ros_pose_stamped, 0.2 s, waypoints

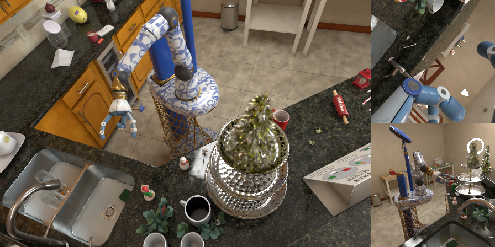R 276 -494 337, 69 -55 -48, 39 -29 88, 96, tips 0 27 97, 61 35 147, -62 35 147. Base. Camera 896 -551 1110, -51 30 -81, 63 76 -12
pose: {position: {x: 0.2762, y: -0.4938, z: 0.3370}, orientation: {x: 0.772, y: 0.380, z: 0.217, w: 0.461}}
gripper: {position: 0.0961}
thumb: {thumb_x: 0.0000, thumb_y: 0.0265, thumb_z: 0.0974}
index: {index_x: 0.0609, index_y: 0.0353, index_z: 0.1467}
middle: {middle_x: -0.0617, middle_y: 0.0355, middle_z: 0.1466}
base: {forward: 0.0000, left: 0.0000, turn_left: 0.000}

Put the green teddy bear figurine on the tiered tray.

pose: {position: {x: 0.2800, y: -0.4838, z: 0.3325}, orientation: {x: 0.767, y: 0.404, z: 0.231, w: 0.443}}
gripper: {position: 0.0962}
thumb: {thumb_x: 0.0000, thumb_y: 0.0264, thumb_z: 0.0973}
index: {index_x: 0.0615, index_y: 0.0351, index_z: 0.1470}
middle: {middle_x: -0.0618, middle_y: 0.0353, middle_z: 0.1468}
base: {forward: 0.0005, left: 0.0002, turn_left: 0.000}
